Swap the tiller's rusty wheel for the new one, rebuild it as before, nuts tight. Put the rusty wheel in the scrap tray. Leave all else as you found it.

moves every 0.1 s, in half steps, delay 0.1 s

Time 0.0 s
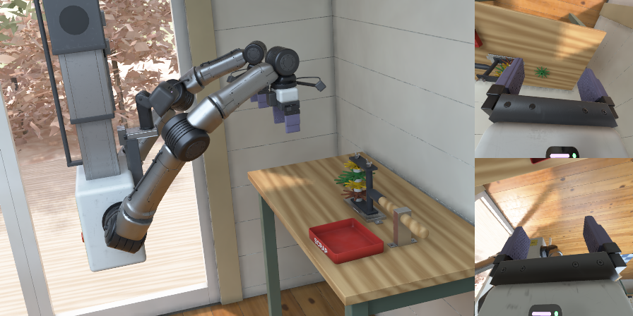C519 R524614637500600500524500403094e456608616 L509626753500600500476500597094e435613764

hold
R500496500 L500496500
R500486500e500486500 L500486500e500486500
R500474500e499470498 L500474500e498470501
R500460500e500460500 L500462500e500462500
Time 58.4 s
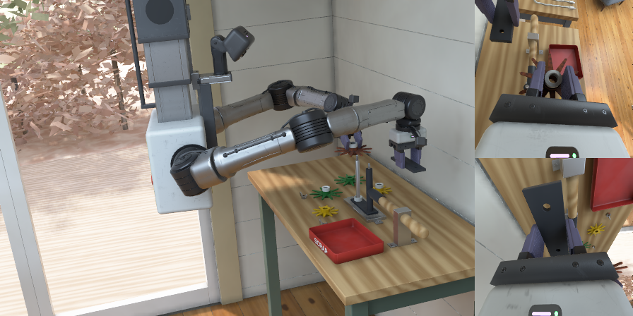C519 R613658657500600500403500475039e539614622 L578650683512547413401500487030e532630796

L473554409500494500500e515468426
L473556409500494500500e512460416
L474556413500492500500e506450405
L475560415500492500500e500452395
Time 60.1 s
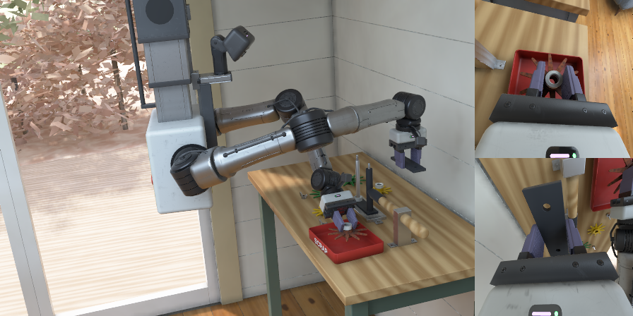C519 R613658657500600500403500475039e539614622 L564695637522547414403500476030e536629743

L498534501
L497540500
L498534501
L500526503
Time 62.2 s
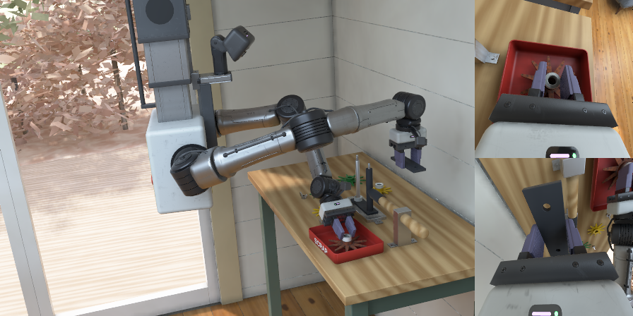C519 R613658657500600500403500475039e539614622 L564701637521547414403500476026e537634742

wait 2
L501486504
L500474513
L497468541
L494470569500502500500
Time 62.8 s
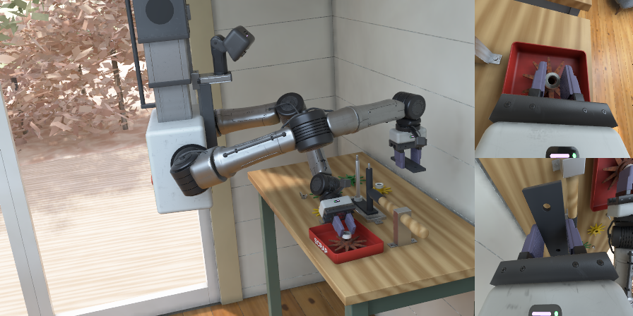C519 R613658657500600500403500475039e539614622 L564699638522547414403500476026e537631744

L495478592500504500500
L492484602500504500500
L492490607500504500500
L493494609501506502500
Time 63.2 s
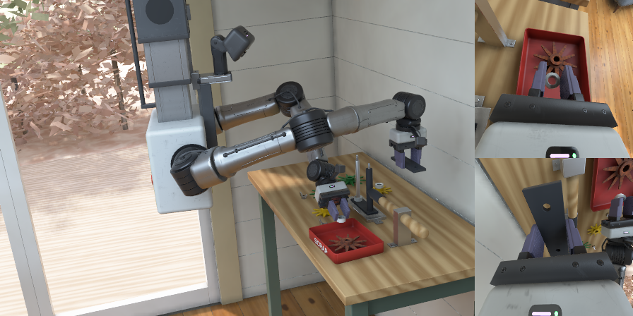C519 R613658657500600500403500475039e539614622 L562693657520547414403500477026e537625762

L493496609
L496496609500506500500
L501498610500506500500
L508498609500506500500
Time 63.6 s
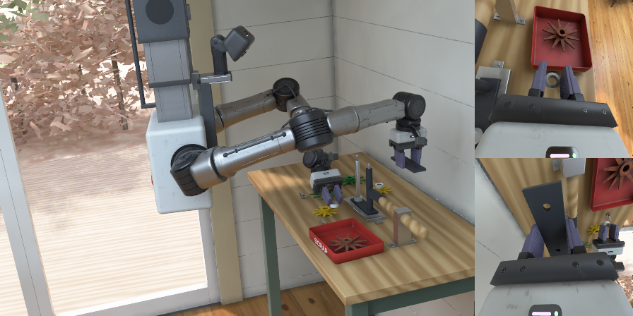C519 R613658657500600500403500475039e539614622 L561692681517547414402500481026e534629789

L514498607
L520498607498504501500
L523498605498506501500
L530498604500506500500
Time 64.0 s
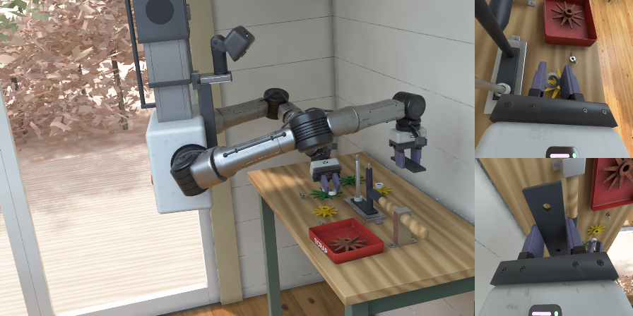C519 R613658657500600500403500475039e539614622 L564691705514547413401500484026e524644815

L536496602500504500500
L539496599500504500500
L544496598500504500500
L547498596500504500500
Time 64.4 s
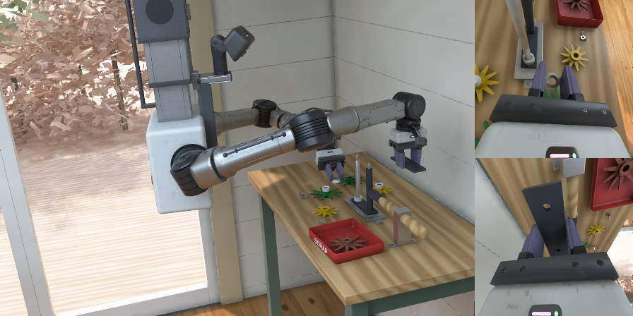C519 R613658657500600500403500475039e539614622 L571691727511547412401500488026e512656828

L550500596500504500500
L550504593500504500500
L547512590500504500500e502504499
L543518581e506506495
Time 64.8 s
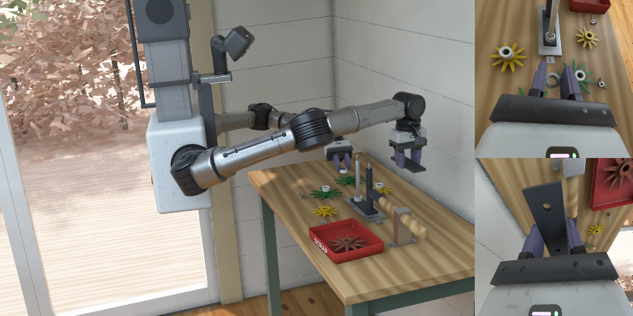C519 R613658657500600500403500475039e539614622 L582691749508547412400500491026e508660831

L528526557
L514532527
L505524506
L503508500
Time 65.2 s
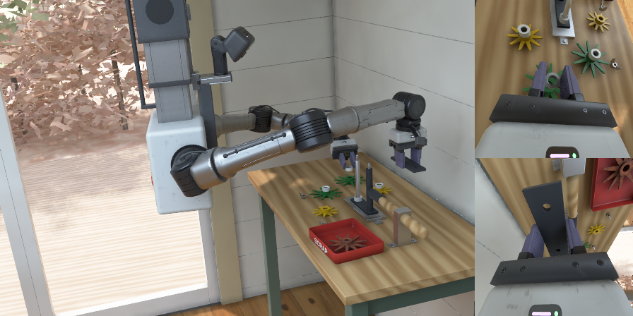C519 R613658657500600500403500475039e539614623 L588696762507547412400500492026e509662830

hold
hold
L499500498500502500500
hold
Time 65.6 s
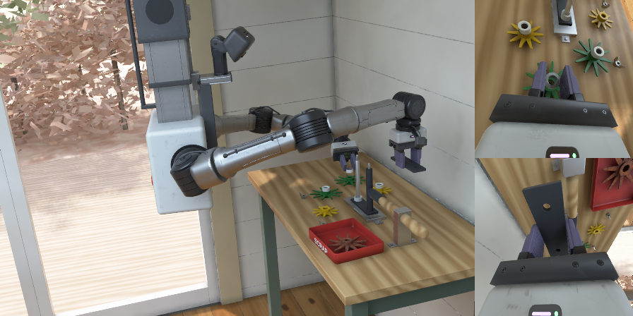C519 R613658657500600500403500475039e539614623 L588697762507547412400500492026e509662830

hold
hold
L500514500
L502528499
L502528499
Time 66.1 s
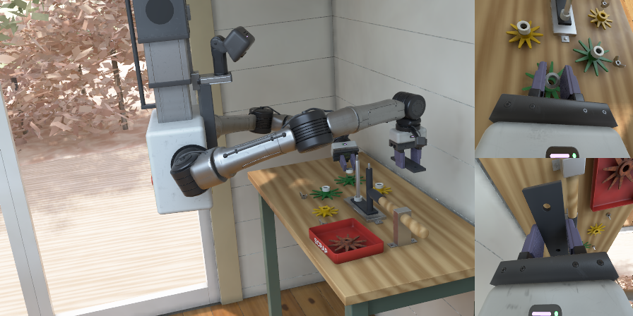C519 R613658657500600500403500475039e539614623 L588698762506547412400500493026e509663830

L500518500500500500522
L500510500
hold
hold
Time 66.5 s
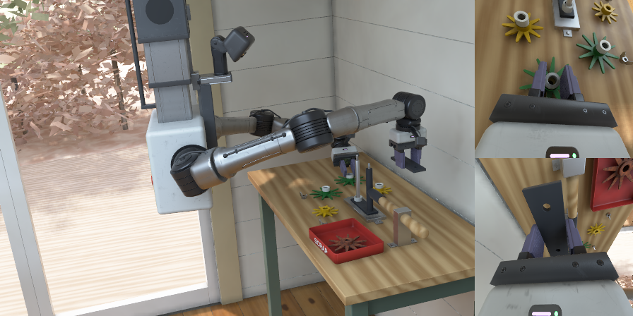C519 R613658657500600500403500475039e539614623 L588703762506547412400500493026e510666829

hold
hold
hold
hold
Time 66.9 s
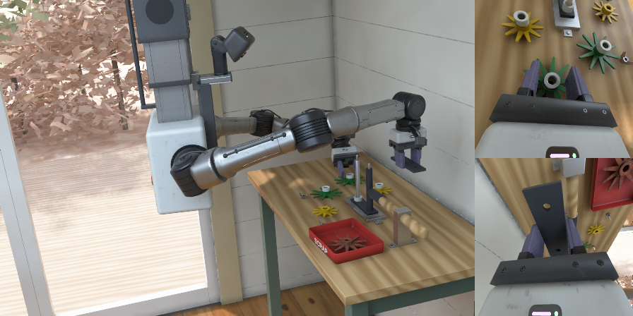C519 R613658657500600500403500475039e539614623 L588703762506547412400500493048e510666829

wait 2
L500510500
L501520502502498499460
L500516500500498500460
L500504500500500500460
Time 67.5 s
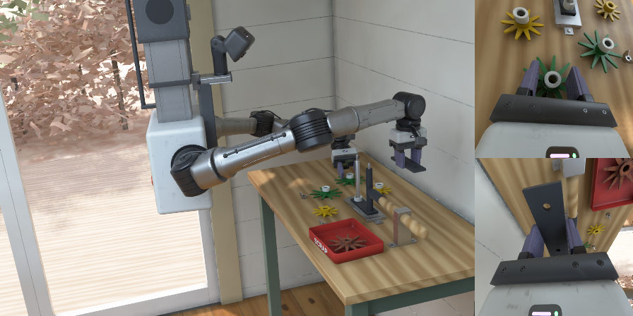C519 R613658657500600500403500475039e539614623 L588705762507547412400500492048e510667829

hold
hold
L500502500500500500460
hold
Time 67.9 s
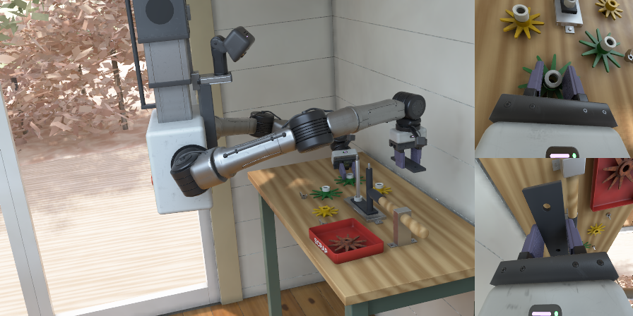C519 R613658657500600500403500475039e539614623 L588705762507547412400500492032e510667828

hold
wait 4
L500488500
L500470500
L502446499
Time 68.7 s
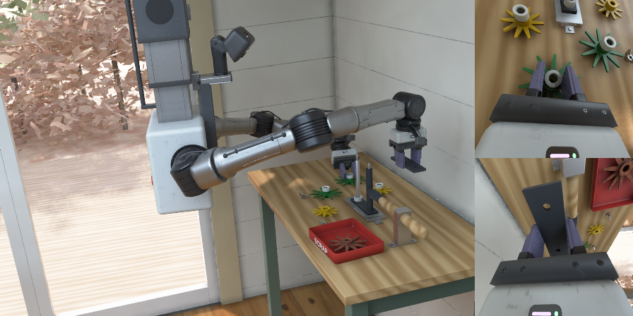C519 R613658657500600500403500475039e539614623 L588705762507547412400500492031e510667829

L501428494
L499414483
L499408467
L499410452
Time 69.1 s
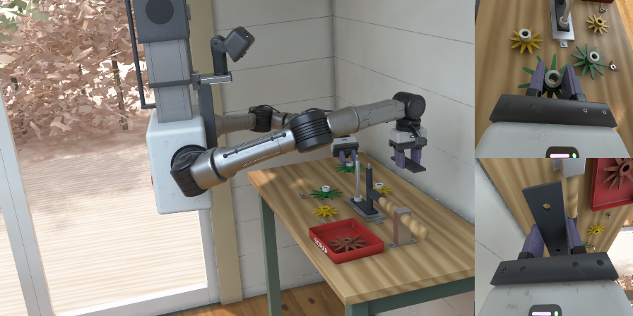C519 R613658657500600500403500475039e539614622 L588690760507548412400500492031e509660830

L498416440
L497424433e520456484
L498432424
L497440417
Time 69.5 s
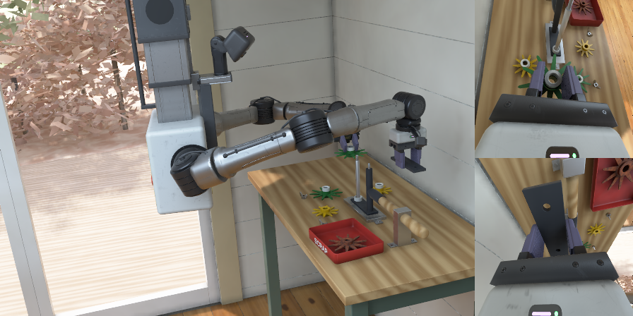C519 R613658657500600500403500475039e539614623 L588672747507548412400500492031e513651828

L496446413
L495448411
L497452410e533464455
L498462412e530470455
